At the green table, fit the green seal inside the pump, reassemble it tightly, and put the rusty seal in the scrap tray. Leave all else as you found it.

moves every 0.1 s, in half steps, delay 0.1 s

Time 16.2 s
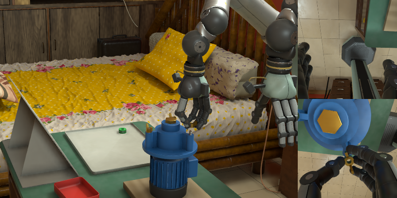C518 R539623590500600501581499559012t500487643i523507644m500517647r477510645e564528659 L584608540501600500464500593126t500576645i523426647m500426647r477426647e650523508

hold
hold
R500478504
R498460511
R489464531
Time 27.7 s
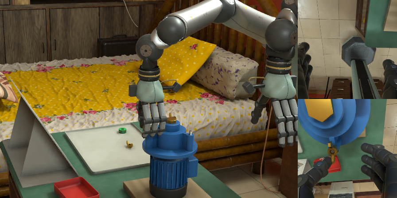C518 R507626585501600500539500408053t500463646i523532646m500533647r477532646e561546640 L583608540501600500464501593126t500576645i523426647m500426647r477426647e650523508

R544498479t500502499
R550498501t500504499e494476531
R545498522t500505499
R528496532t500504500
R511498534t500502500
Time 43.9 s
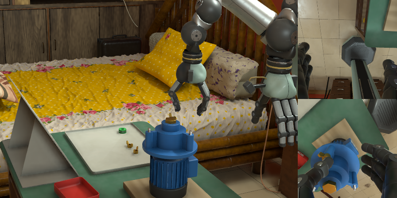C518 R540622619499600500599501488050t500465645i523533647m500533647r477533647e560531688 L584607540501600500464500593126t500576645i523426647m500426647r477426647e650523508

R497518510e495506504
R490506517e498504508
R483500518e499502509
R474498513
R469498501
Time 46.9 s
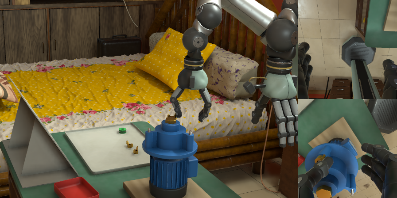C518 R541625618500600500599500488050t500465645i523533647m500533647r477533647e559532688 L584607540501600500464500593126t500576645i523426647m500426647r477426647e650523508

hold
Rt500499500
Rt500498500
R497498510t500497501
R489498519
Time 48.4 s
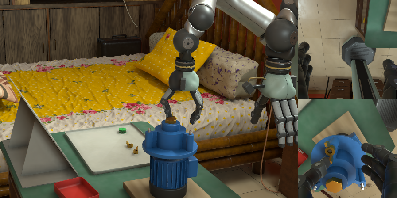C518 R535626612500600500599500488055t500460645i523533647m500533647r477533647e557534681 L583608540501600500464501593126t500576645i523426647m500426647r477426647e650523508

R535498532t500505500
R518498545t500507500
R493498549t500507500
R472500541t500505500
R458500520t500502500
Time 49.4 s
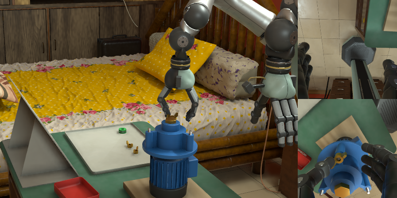C518 R531625616500600500599500487048t500467645i523533647m500533647r477533647e557534684 L583608540501600500464501593126t500576645i523426647m500426647r477426647e650523508

R546498480e503494490
R551498504e506492510
R540496527
R523498544t500504499
R498498547t500505499
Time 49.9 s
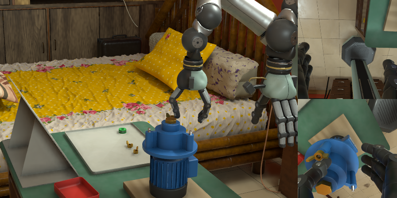C518 R541625615500600500599500488054t500462646i523533647m500533647r477533647e558532685 L584608540501600500464500593126t500576645i523426647m500426647r477426647e650523508

R475500543t500504499
R459500523
R456500500
R467500481
R482500471t500498501
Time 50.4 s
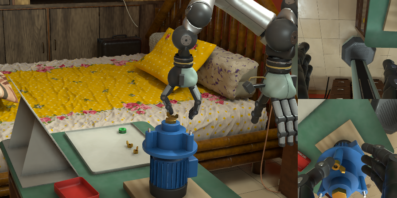C518 R532625620500600500599500488048t500468644i523533647m500533647r477533647e558533689 L583608540501600500464501593126t500576645i523426647m500426647r477426647e650523508

R496496470
R506496478500502500500t500498500
R504500493500514500500t500499500
R495504504499526502500
R490506510499534502500e496506502
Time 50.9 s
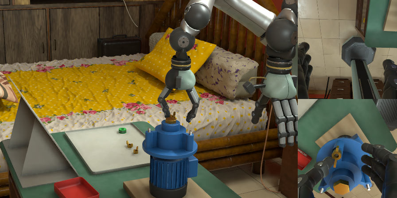C518 R531625615500600500598500481050t500466645i523533647m500533647r477533647e557534683 L584608540501600500464500593126t500576645i523426647m500426647r477426647e650523508

R489504512500536500500
R491504511500538500500
R492504509500538500500
R492504509499534502500
R492504509499528502500
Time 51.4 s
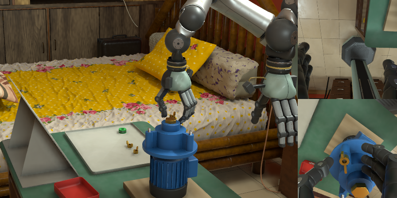C518 R528627617500600500586500449050t500466645i523533647m500533647r477533647e556536684 L583608540501600500464501593126t500576645i523426647m500426647r477426647e650523508

R496502507500518500500
hold
hold
hold
hold
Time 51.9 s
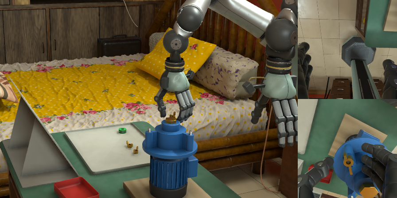C518 R527627618500600500580500440050t500466645i523533647m500533647r477533647e555538685 L583608540501600500464501593126t500576645i523426647m500426647r477426647e650523508

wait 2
R504498500
hold
R502498501
hold
Rt500502500i500498500m500498500r500498500
R502498501500494500500t500505500i500494500m500495500r500495500
R502498501500488500500t500509500i500491500m500491500r500492500
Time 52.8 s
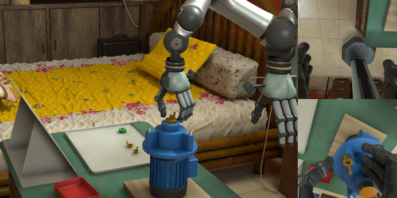C518 R527627618500600500580500440049t500466645i523533647m500532647r477533647e555538685 L583608540501600500464501593126t500576645i523426647m500426647r477426647e650523508

R502498501500486500500t500511500i500489500m500489500r500489500
R502498501500486500500t500512500i500488500m500488500r500488500
R500498500500486500500t500512500i500488500m500488500r500488500
R500498500500486500500t500512500i500492500m500489500r500488500
R502498501500484500500t500505498i500496499m500497499r500497499
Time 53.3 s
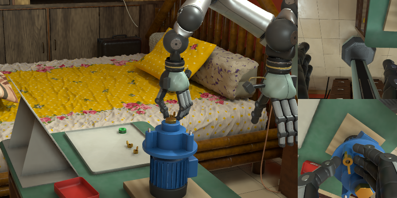C518 R527627618500600500588500452019t500480645i523517647m500517647r477517647e555537685 L583608540501600500464501593126t500576645i523426647m500426647r477426647e650523508

R502500501500486500500t500510496i500495498m500495498r500496498
R502500501500492500500t500515492i500492496m500491496r500495497
Rt500516493i500492497m500490496r500494497
Ri500493498m500488496r500494498
Rt500514494m500486495
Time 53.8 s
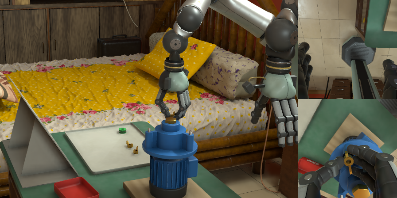C518 R526627618500600500591500459012t500486643i523508644m500516647r477511644e555537684 L583608540501600500464501593126t500576645i523426647m500426647r477426647e650523508

Ri500497499
Rr500495498
R503496502
R502494501
R503492499
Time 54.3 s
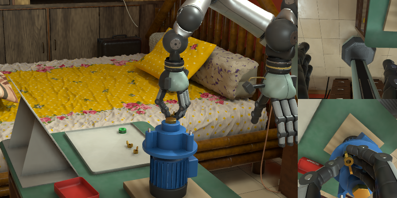C518 R526627618500600500591500459012t500486643i523507644m500516647r477511645e555537684 L583608540501600500464501593126t500576645i523426647m500426647r477426647e650523508

R502490501
R502486501
R502482501e506488497
R503482502
R503484502
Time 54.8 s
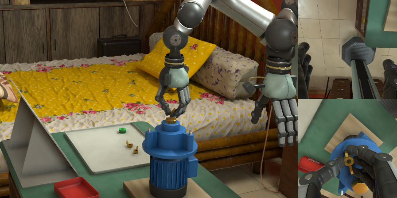C518 R526624618500600500591500459012t500487643i523507644m500516647r477510644e556535684 L583607540501600500464501593126t500576645i523426647m500426647r477426647e650523508

hold
hold
hold
Rt500513495i500496498m500485494r500494498
R502496501
R501478503
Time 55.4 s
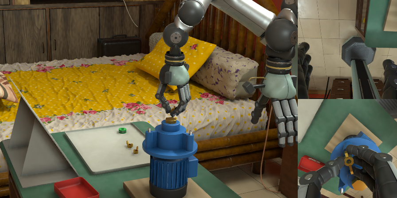C518 R527623618500600500591500459012t500487643i523507644m500516647r477510644e557534684 L583608540501600500464501593126t500576645i523426647m500426647r477426647e650523508

R498462508499498502500e517476498
R489468524500492500500e518476508
R477482544500486500500
R463512564500478500500
R453540577500470500500
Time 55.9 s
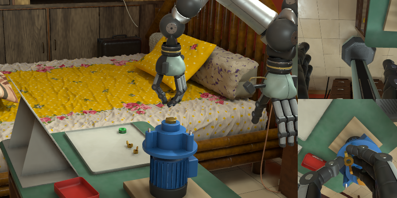C518 R523617624500600500594500466012t500487644i523507644m500516647r477510644e560530687 L584607540501600500464500593126t500576645i523426647m500426647r477426647e650523508

R453568577500466500500
R459586571500466500500
R466594563500468500500e472562532
R467598562502468501500e469574530
R466596559502468501500e472576528
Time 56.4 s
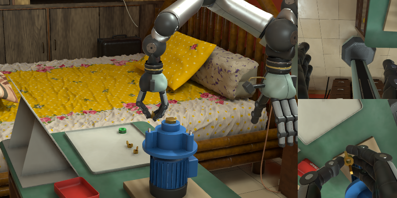C518 R510638643501600500600499496012t500487644i523507644m500516647r477510644e556541698 L583608540501600500464501593126t500576645i523426647m500426647r477426647e650523508

R465596561500466500500e477580528
R465598561500466500500e480586527
R466596559499468502500e484580521
R469598558499468502500e488574514
R472594553502472501500e489578507
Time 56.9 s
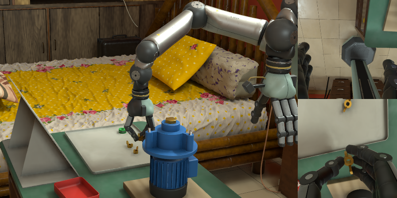C518 R500665659501600500596499527012t500487644i523507644m500516647r477510644e550562705 L583607540501600500464501593126t500576645i523426647m500426647r477426647e650523508

R481582537502480501500
R490568522499488502500
R498548508499494502500
R501532503
R503516499
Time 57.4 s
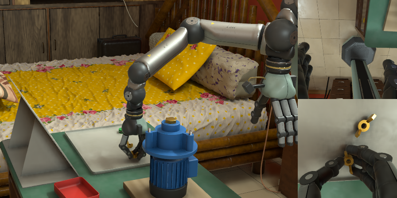C518 R496685666501600500592499540012t500487644i523507644m500516647r477510644e548576706 L583608540501600500464501593126t500576645i523426647m500426647r477426647e650523508

hold
hold
hold
Rt500507498i500498499m500492498r500497499
Rt500499500i500501500m500499500r500500501
Rm500501500r500501500
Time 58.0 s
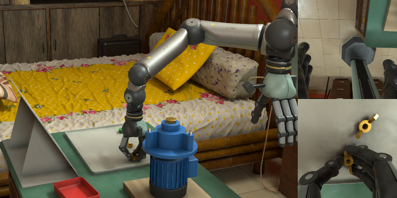C518 R496686666500600500592500540012t500486644i523506644m500516646r477510645e548577706 L583608540501600500464501593126t500576645i523426647m500426647r477426647e650523508

R503502499i500501500
Rt500499500i500501500m500501500r500501499
Ri500502500m500501500r500502500
Rt500494500i500506500m500506500r500506500
Rt500488501i500513502m500511501r500511502
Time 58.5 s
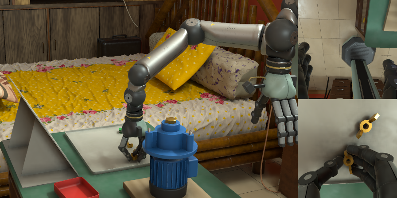C518 R495686666500600500592500540015t500485644i523508644m500517646r477512645e548578706 L583608540501600500464501593126t500576645i523426647m500426647r477426647e650523508

Rt500482501i500517503m500516501r500514502
Rt500478500i500517502m500520500r500515501
Rt500476500i500516501m500522500r500517501
Rt500476498i500514500m500522498r500520500
Rt500485499i500516500m500521498r500522500
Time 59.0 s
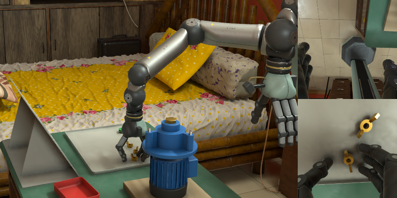C518 R495686666500600500592500540061t500461644i523530646m500539646r477529646e548578705 L583608540501600500464501593126t500576645i523426647m500426647r477426647e650523508

Rt500493500i500519500m500512499r500524499
Rt500496501i500521499m500504501r500524498
Rt500495502i500522499m500501502r500523498
Rt500492501i500522498m500504502r500510500
Rt500492501i500518498r500499502
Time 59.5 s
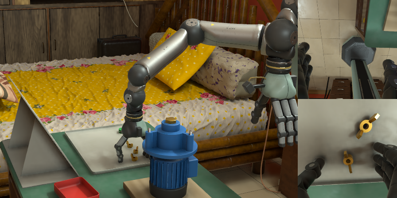C518 R496686666500600500592500540088t500448645i523557646m500554646r477562645e547578705 L583608540501600500464501593126t500576645i523426647m500426647r477426647e650523508

Rt500493500i500501500m500505500r500493502
Rt500496500i500492502m500504500
R504488500i500490502
R505468496
R506440485500502500500m500499500
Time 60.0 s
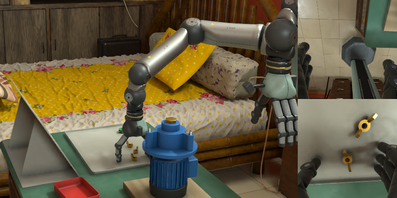C518 R496684666500600500592500540101t500441645i523559646m500560647r477558646e548577706 L583608540501600500464501593126t500576645i523426647m500426647r477426647e650523508

R514416471500506500500i500498500m500497500
R521400456500508500500t500501500i500499500
R525396445500510500500t500501500
R529398438500510500500e500450472
R528396435500512500500e503434463
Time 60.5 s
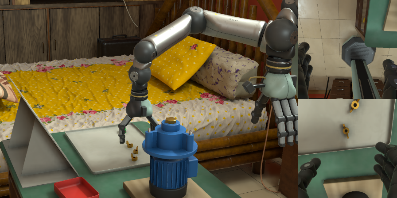C518 R500661655500600499594500534098t500441645i523557646m500557647r477557646e549567707 L583607540501600500464501593126t500576645i523426647m500426647r477426647e650523508

R528398435500512500500e508422454
R530398436500512500500e512422451
R529398438501512498500e517424447
R528396435501510498500e521424440
R531404430500510500500e523432440
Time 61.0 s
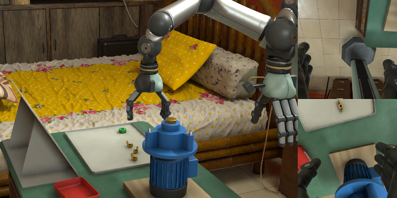C518 R508633638500600500597500523098t500442645i523557646m500557647r477557646e552547697 L583607540501600500464501593126t500576645i523426647m500426647r477426647e650523508

R537420420498512499500e526438432
R542438407498512499500e522452422
R545462399500512500500e511476421
R544482400500512500500e508488422
R540494415500510500500e511490428
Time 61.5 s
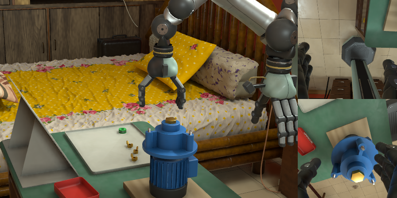C518 R519616614500600500599500512098t500442645i523557646m500557647r477557646e558532679 L584607540501600500464501593126t500576645i523426647m500426647r477426647e650523508

R531502435e510496446
R521508456497504501500
R513510477
hold
R502500501500500500500
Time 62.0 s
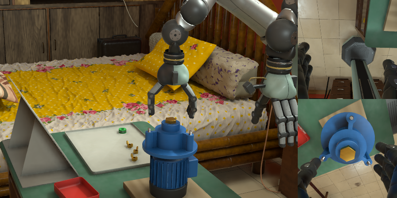C518 R525618600500600500600500507098t500442645i523557646m500557647r477557646e560531666 L584608540501600500464500593126t500576645i523426647m500426647r477426647e650523508

hold
hold
R502506504t500503500i500496500m500496500r500496500
R504514505t500506500i500492500m500493500r500493500
R504520505t500509500i500489500m500490500r500490500
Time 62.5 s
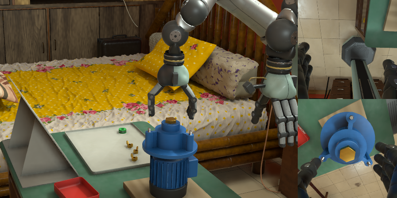C518 R525619600500600500600500507095t500443645i523555646m500555647r477555646e560531666 L584608540501600500464500593126t500576645i523426647m500426647r477426647e650523508

R502522504t500510500i500489500m500489500r500489500
R502524504t500508500i500489500m500489500r500488500
R502524504t500506500i500489500m500488500r500488500
R502520504t500506500i500488500m500488500r500488500
R501514503t500507500i500488500m500488500r500488500
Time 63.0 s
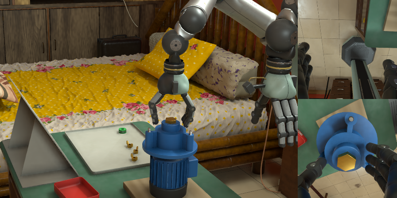C518 R525625600500600500600500507069t500453645i523539646m500539647r477539646e558534667 L583608540501600500464500593126t500576645i523426647m500426647r477426647e650523508

Rt500508500i500488500m500488500r500488500
R502502501t500509500i500490500m500494500r500490500
Rt500511500i500495500m500501500r500495500
Rt500512500i500497500r500497500
Rt500508498i500497499m500493498r500497499
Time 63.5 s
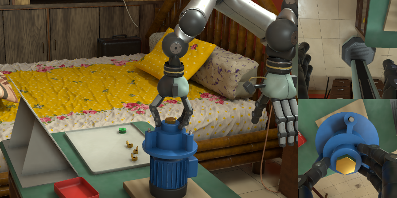C518 R525627600500600500600500507053t500462645i523525646m500533647r477525646e557536667 L584608540501600500464500593126t500576645i523426647m500426647r477426647e650523508

Rt500516496i500491498m500484497r500491498
R505498503t500524492i500486496m500479495r500486496
R503496502
R503482502t500527492i500487496m500479495r500487496
R502464501
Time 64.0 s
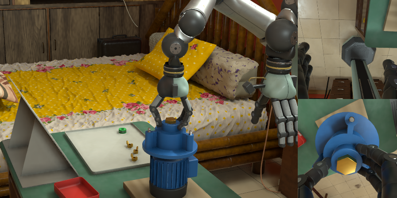C518 R525627600500600500600500507050t500464645i523522646m500532647r477523646e557536667 L583608540501600500464501593126t500576645i523426647m500426647r477426647e650523508

R502450501
R503442502
R502440501
R501444503
R501450503e520476489
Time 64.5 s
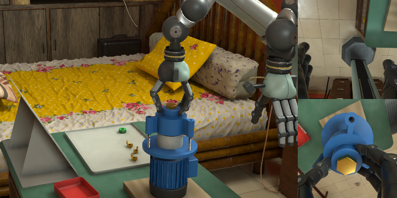C518 R525614600500600500600500507050t500464645i523522646m500531647r477523646e561530666 L584607540501600500464501593126t500576645i523426647m500426647r477426647e650523508

R501454503e524472486
R503470502e516482488
R503486502e507496492
Re501502494
hold
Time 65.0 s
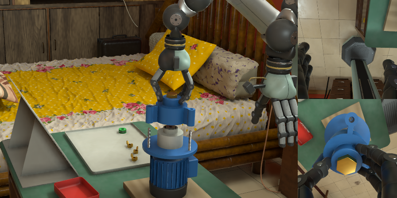C518 R525607600500600500600500507050t500464645i523522646m500531647r477523646e565525665 L584608540501600500464500593126t500576645i523426647m500426647r477426647e650523508

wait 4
R502496504
hold
hold
hold
R493494524500506500500
R481494549500512500500
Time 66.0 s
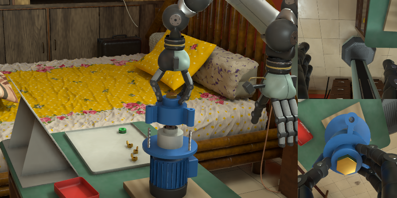C518 R525607600500600500600500507050t500464645i523522646m500531647r477523646e565525665 L583608540501600500464501593126t500576645i523426647m500426647r477426647e650523508

R465496577500522500500
R456496597500528500500
R449498612500532500500e491508564
R447502615499532502500e494508563
R448516613499534502500e490518561
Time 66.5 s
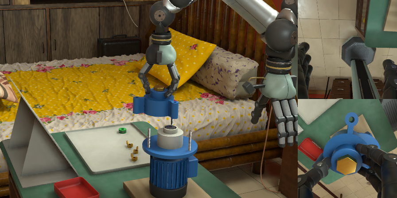C518 R515607621500600500599500486050t500464645i523522646m500531647r477523646e562527680 L583608540501600500464500593126t500576645i523426647m500426647r477426647e650523508

R450532610500536500500e485528554
R452550604502534501500e480538546
R453562598502534501500e479544544
R458568593502534501500e481546537
R458568593502534501500e481546533
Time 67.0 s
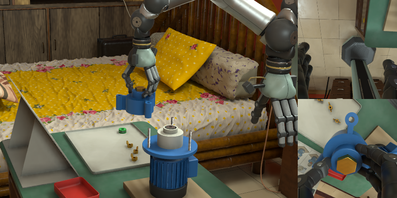C518 R500619650500600500589500455050t500464645i523522646m500531647r477523646e559535696 L583608540501600500464501593126t500576645i523426647m500426647r477426647e650523508

R457568595500534500500e480552530
R458568593499532502500e480556527
R458568593501532503500e480562523
R458568593501534503500e478566515
R458568593502534501500e476574505
